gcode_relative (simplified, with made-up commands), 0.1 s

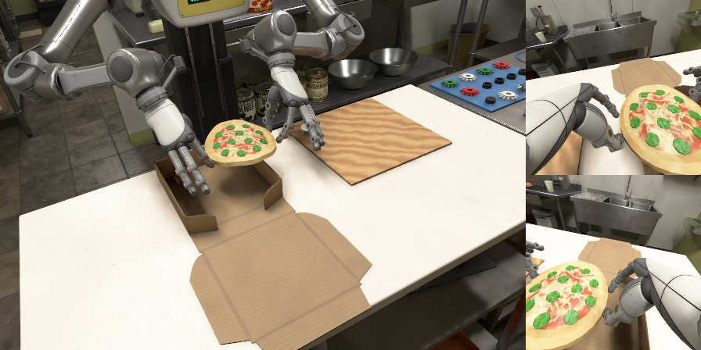R 623 -258 108, -2 41 -91, 98 -17 -10, 76, tips 15 28 134, 25 75 135, 5 165 111, -19 156 105. L 620 -76 107, -2 -40 -91, -97 -20 11, 76, tips 15 -28 134, 25 -74 135, 5 -165 110, -19 -156 105. Base. Camera 1325 -444 579, -73 34 -60, 47 88 -8

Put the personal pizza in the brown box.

T1 G91 G1 X2.3 Y-16.4 Z-2.2 A0.0 B0.3 C-0.3 S76.6
T2 G91 G1 X3.2 Y-15.4 Z-2.6 A0.4 B-0.1 C-0.5 S76.2
